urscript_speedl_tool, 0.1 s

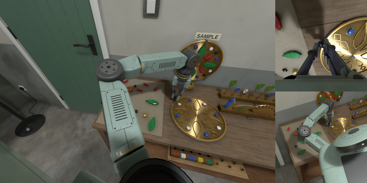R 235 469 442, 0 100 -1, 93 0 -37, 15. Base. Camera 1305, 0 70 72, 100 0 0

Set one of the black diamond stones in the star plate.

speedl(in_tool([0.028, 0.126, 0.016, -0.01, 0.00, -0.22]), a=5)
rq_move(236)
set_base([0.000, 0.000, 0.00])
